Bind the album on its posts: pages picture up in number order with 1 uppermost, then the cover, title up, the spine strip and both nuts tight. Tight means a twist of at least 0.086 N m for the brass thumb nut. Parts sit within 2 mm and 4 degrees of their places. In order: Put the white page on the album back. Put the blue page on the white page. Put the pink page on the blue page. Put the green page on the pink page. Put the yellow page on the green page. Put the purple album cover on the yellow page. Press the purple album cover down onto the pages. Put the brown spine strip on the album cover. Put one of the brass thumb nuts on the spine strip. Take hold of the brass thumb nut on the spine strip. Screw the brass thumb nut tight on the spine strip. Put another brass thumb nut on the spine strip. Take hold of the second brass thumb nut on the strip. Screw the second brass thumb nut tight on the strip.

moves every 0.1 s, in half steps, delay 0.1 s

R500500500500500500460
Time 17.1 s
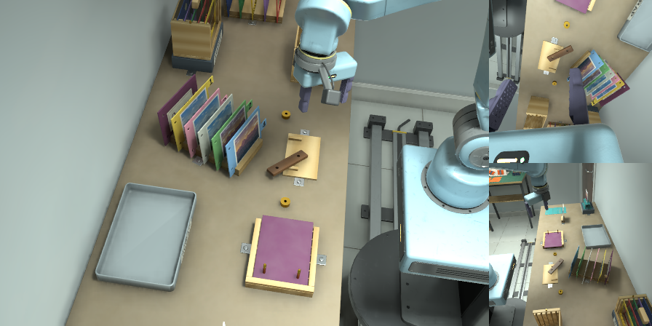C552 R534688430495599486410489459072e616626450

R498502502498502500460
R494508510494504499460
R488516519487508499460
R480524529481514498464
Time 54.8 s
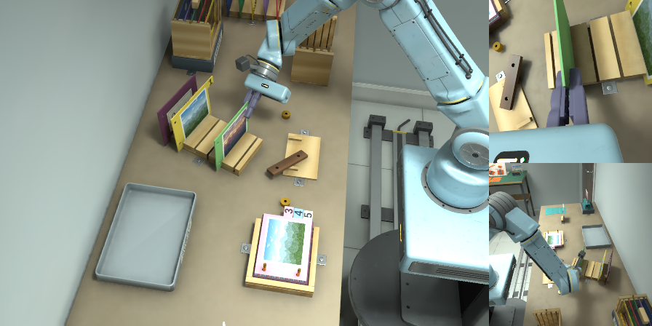C552 R507745479459554426414504551002e570656487

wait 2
R500494500
R498484500
R499468494499500496500
R501456487498498490500
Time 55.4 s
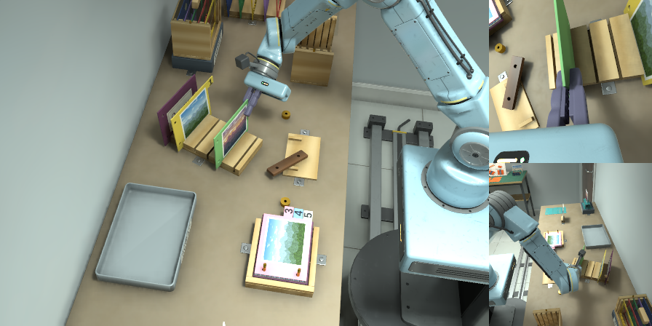C552 R507743479459554426414505551002e571655486

R506452474494496483500
R510456461492496475500
R513466450491496469500
R516474443490496465500
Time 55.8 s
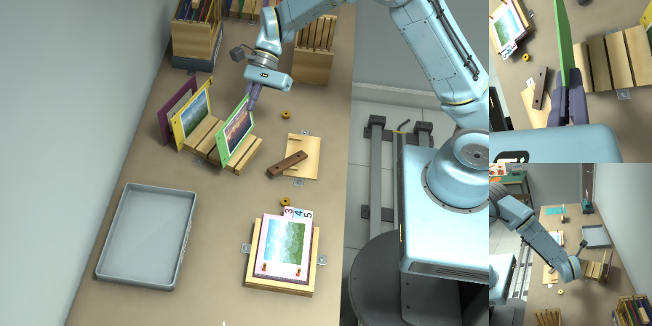C552 R508733472470556423415520548002e574650481

R518480443490494463500
R518484443488494464500
R516488443488494466500
R516492443490494465500
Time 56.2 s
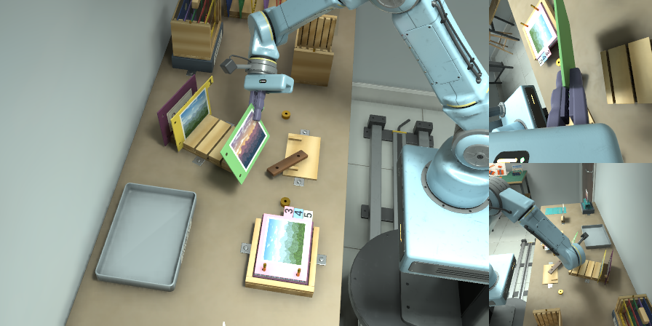C552 R512729459489555418422547542002e573648474

R518496443490494463500
R518498443490496463500
R518502443488496464500
R518506443488494464500
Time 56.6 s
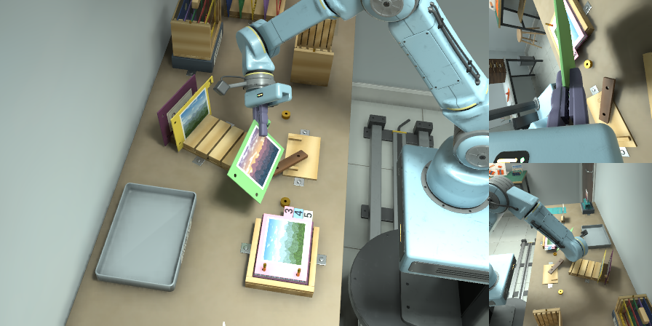C552 R516728447506550413437569535002e570649469

R516510443490494463500
R516512443490494465500
R516516443488494466500
R518520443488494464500
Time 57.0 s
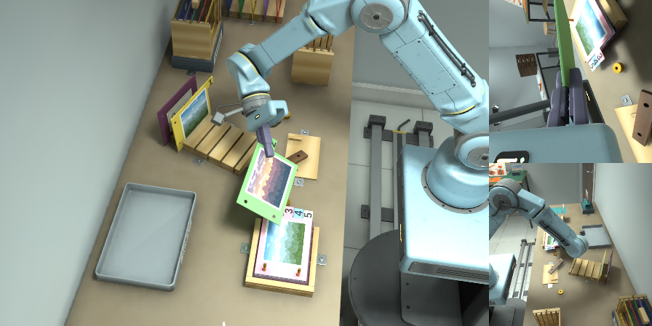C552 R520730434523538411457587526002e565653465

R516524443490496463500
R516528445490496465500
R514532446490494465500
R513536448491494467500
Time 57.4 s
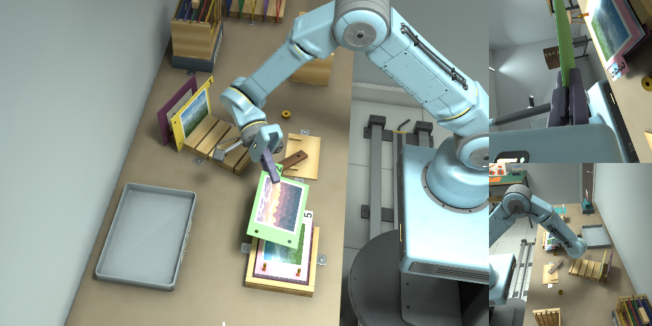C552 R524736421535523409483597517002e557660461

R511536459492498473500
R509534469494498481500
R504526483495498489500
R502516491
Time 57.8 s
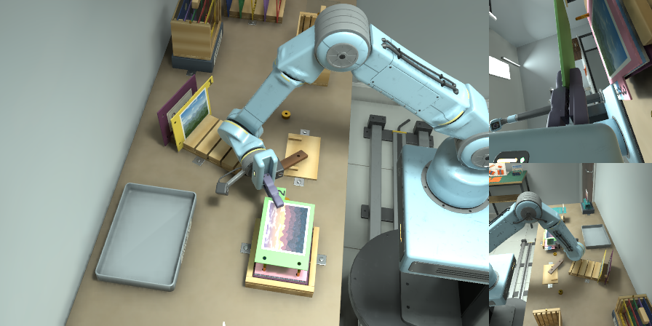C552 R526744413541510409500599512002e550669458

R502508498
hold
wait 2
R498502502
R498504502500500498500
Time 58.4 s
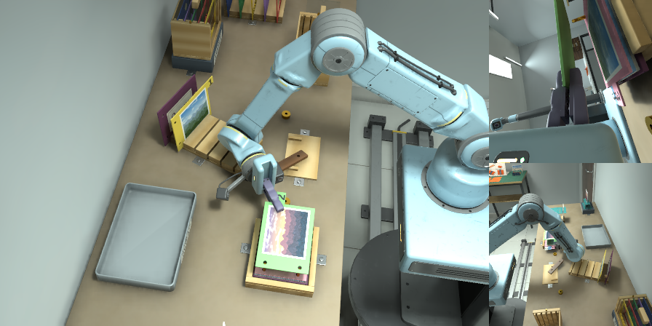C552 R526745412541510409501599511002e548672457

R498508502
R498510502
R498512500
R500512500502500500500
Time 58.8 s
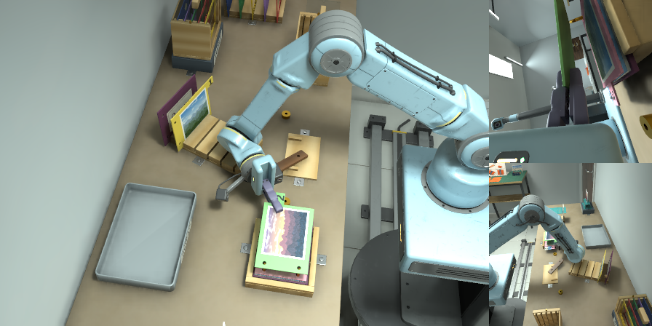C552 R526747413541509409502599511002e547673458

R500510500508500500500
R500508498510500500500
R500506498508500498500
R500506498508500498500
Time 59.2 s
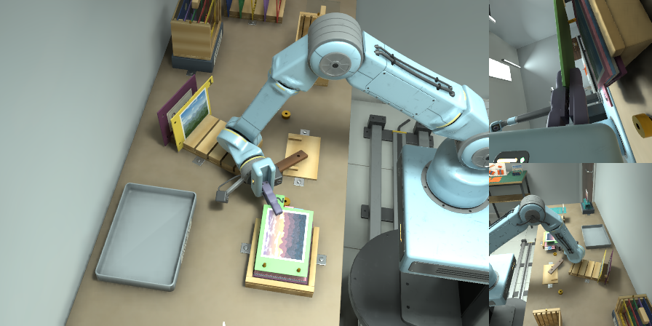C552 R526749413541513410502599515002e547673456

R500504498
R500504498504500499500
hold
hold
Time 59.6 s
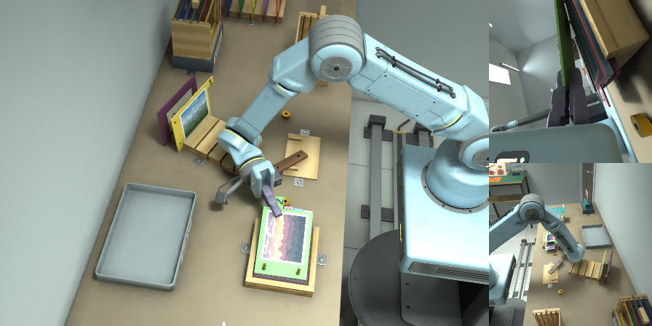C552 R525750412542516410503598519002e547673454

hold
R500500500500500500510
R500500500500500500509
hold
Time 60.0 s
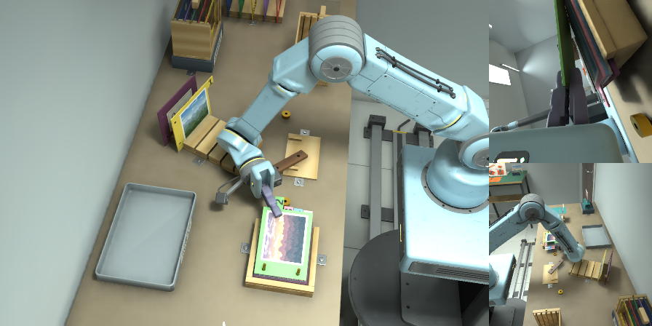C552 R525750412542516411503598519005e547673454

hold
R501500504
R501502506502500502500
R503504512505500503500
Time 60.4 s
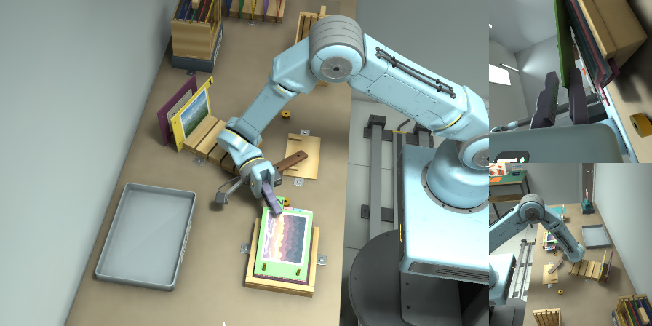C552 R525750413542516411503598519015e547673454

R504508518507500503500
R504510528511500504500
R505508532513500505500
R506502538514500507500
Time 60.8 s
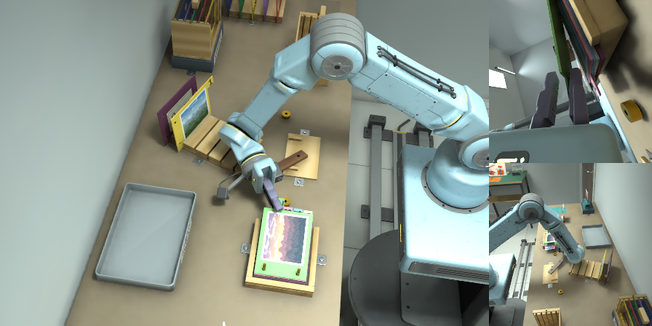C552 R526752417541522412501597525015e548672455

R505494542516500507500
R505480542516500509500
R504464538517498511500
R494448538515498513500
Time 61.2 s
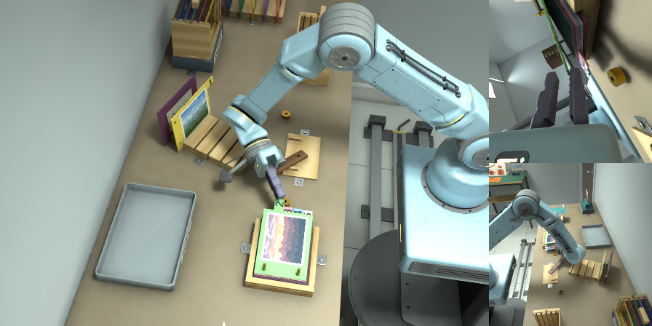C552 R527750425539535415496593536015e552666456

R485438540515498519500
R472440549512498526500
R462446558507498531500
R453456566506498534500
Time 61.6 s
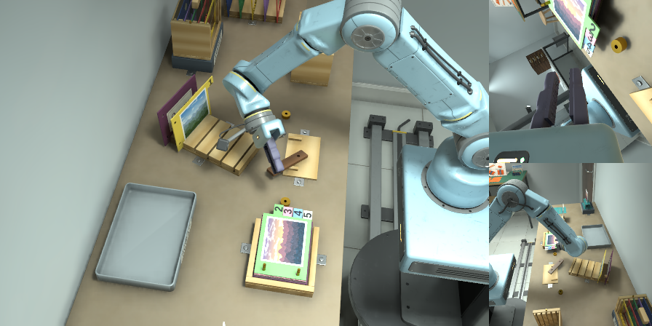C552 R524738435534549420482587546015e561655457

R452462568506498536500
R450468569506496538500
R452474568506496536500
R451478566506496536500
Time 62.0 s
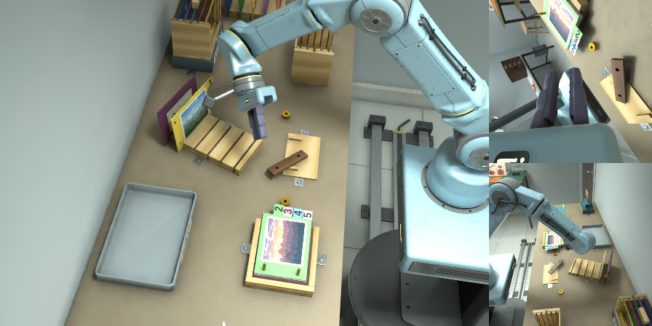C552 R514729450520560423458577549015e565652464

R452484568506498538500
R450492569506498536500
R450496569506496536500
R451500566506496538500
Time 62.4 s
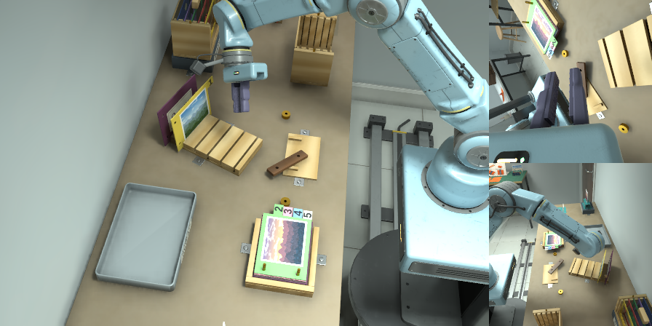C552 R503725465504567426438560551015e565654471

R452504568506498538500
R450512571506498538500
R450518569506498536500
R453520566506498536500
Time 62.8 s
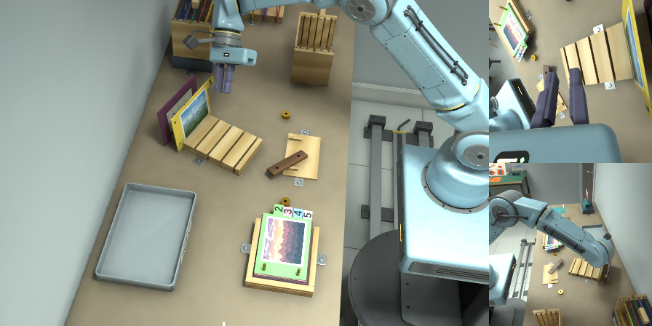C552 R492726480487569429423538551015e563659479

R456524559505498532500
R465522547504498526500
R476516532502498518500
R487508517502500510500
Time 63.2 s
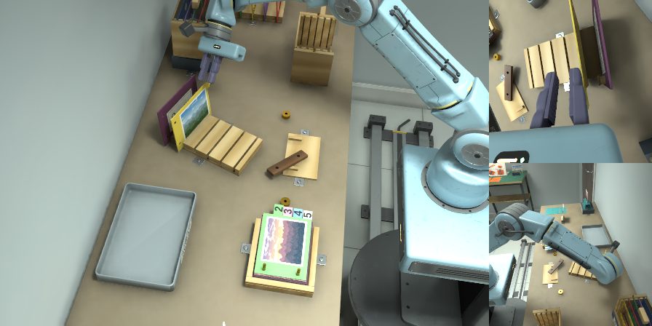C552 R482731493472567431415516551015e560667488

R495504505501500504500
hold
hold
hold
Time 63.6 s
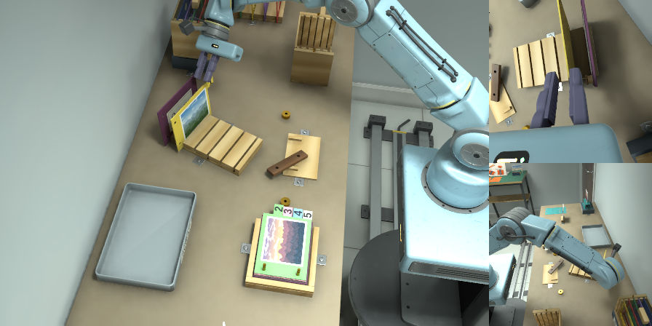C552 R481732496469566431414512550015e560668489

R502512498
R503522497
R505532497500500502500
R509534494503500503500
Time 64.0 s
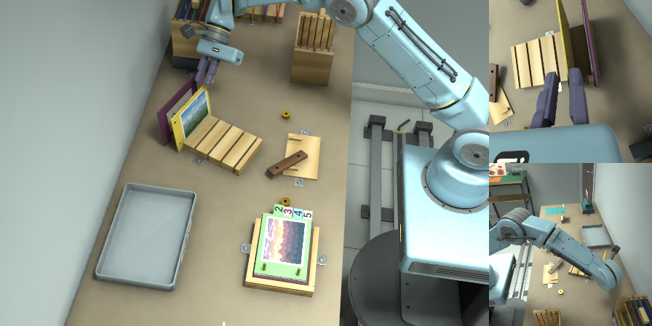C552 R481735495469566431414512550015e559669489

R511528493505500505500
R511516493506500507500
R509508496504500507500
R505506497503500505500
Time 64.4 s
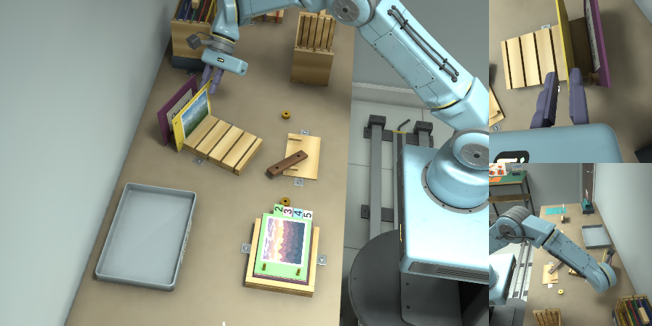C552 R483740494466566434414506551015e560668489

hold
R502500500
hold
R500500500500500500485
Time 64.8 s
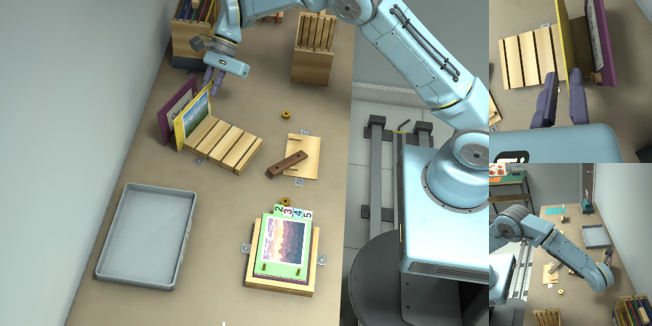C552 R484741493464567434414504551015e561666489

hold
hold
hold
hold
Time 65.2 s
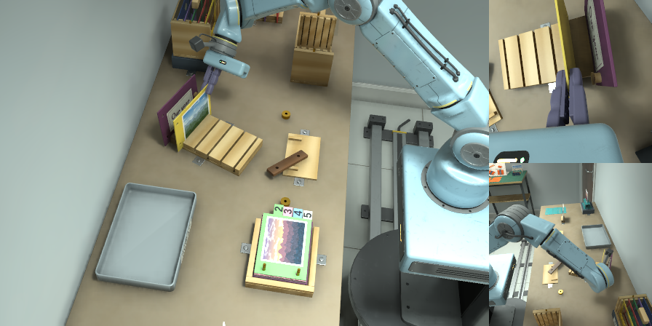C552 R484741493464567434414504551002e561666489

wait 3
R500492500
R500484500
R501470496499500496500
R505458487498498492500
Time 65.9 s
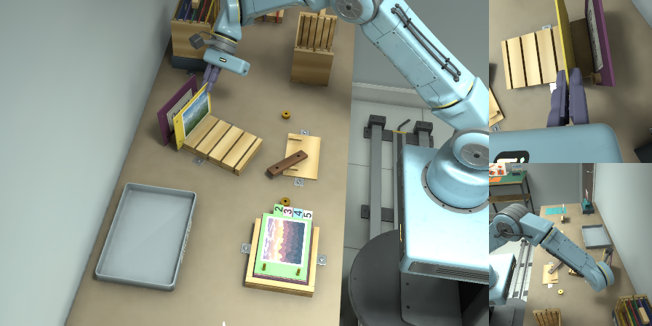C552 R484739493465567434414505551002e561666488

R513454468494498483500
R520460454492496475500
R528470442491496469500
R531478436491496467500
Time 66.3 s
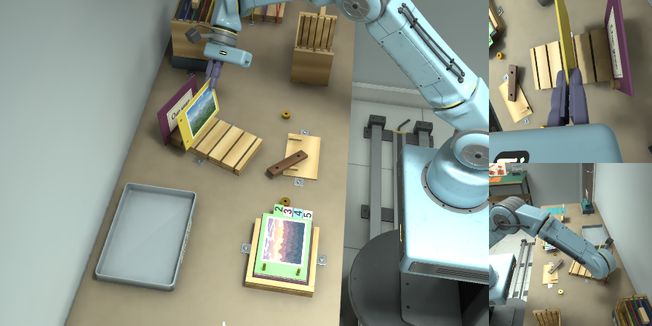C552 R487729485476568431415519548002e563661484

R534484431488494466500
R534488431488494464500
R532490433490494463500
R532494433490494463500
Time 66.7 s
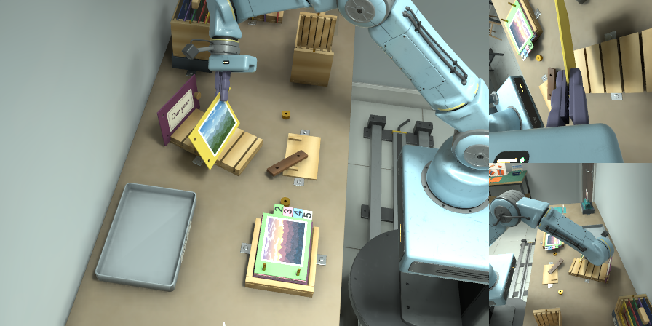C552 R495726471497566425422545543002e562659477

R532498433488494466500
R534502433488494466500
R532504433490496465500
R532508433490496465500
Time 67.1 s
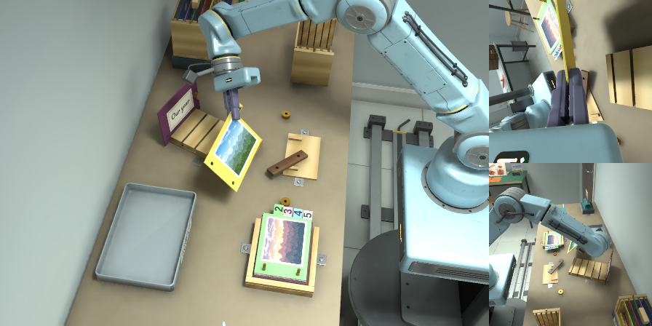C552 R502726456517558420435568535002e561659472

R532512433490494463500
R531514436488494466500
R530516440489496468500
R527516447491496471500
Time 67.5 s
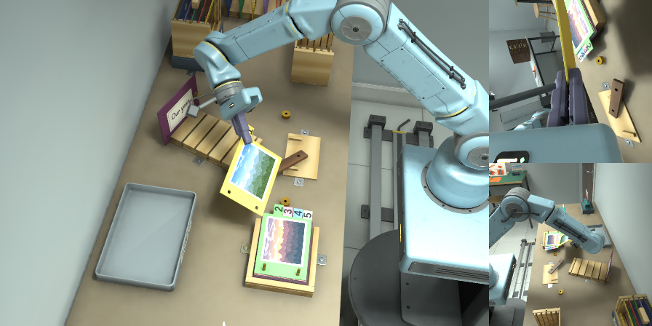C552 R509729441534544417455585527002e557661467

R518512461493496479500
R511508475497498486500
hold
R502500498
